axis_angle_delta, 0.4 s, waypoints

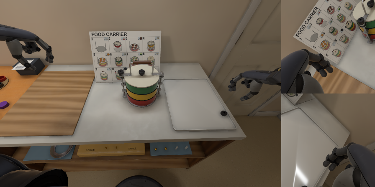R 533 -316 1022, -1 0 -100, 91 41 -1, 40, tips 15 20 124, 24 74 125, 7 74 125, -10 40 66, -21 39 59. L 401 435 1152, 0 0 -100, -95 31 0, 42, tips 14 -18 125, 24 -75 125, 6 -75 125, -10 -40 66, -21 -39 60. Base. Head 12 48. Camera 127 16 1383, 66 14 -74, 21 -98 0

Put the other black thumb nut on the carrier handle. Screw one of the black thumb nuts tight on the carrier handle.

right position: 0.0 -1.7 -10.1; rotation: -0.58 0.17 -0.80 0.2; gripper: 3.9; index: 0.0 0.0 0.0; middle: 0.0 0.0 0.0; ring: 0.0 0.0 -0.1; little: 0.0 0.0 0.0
left position: 0.2 0.3 -0.6; rotation: -0.60 0.10 0.80 2.3; index: 0.0 0.0 0.0; middle: 0.0 0.0 0.0; ring: 0.0 0.0 -0.1; little: 0.0 0.0 0.0
base: 0.0 0.0 0.0
